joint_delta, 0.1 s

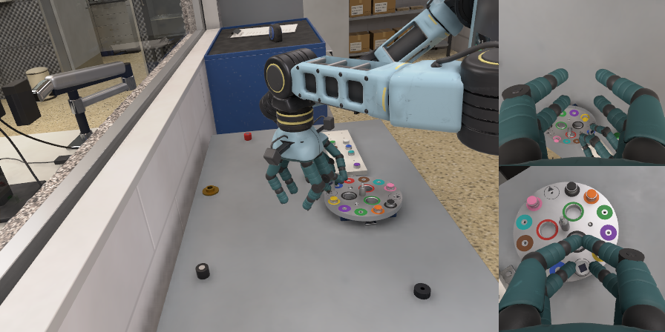R joints 46 15 -49 73 82 -104 -6, 415 -23 65, -51 39 -77, 61 79 0, 0, tips 19 -7 130, 19 7 130, -19 16 131, -19 -14 131. L joints 86 38 -90 92 -94 88 22, 507 154 145, 0 1 -100, 84 -54 0, 30, tips 18 23 131, 19 -23 131, -19 -22 131, -19 23 131. Torso joints 657. Base. Camera 540 767 531, 7 -88 -46, -99 -2 -11

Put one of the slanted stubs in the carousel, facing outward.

R499501499500499502500500t500501499i500498499m500495499r500505499 L500500500500500500500499t500500500i500500500m500500500r500500500 B500500500
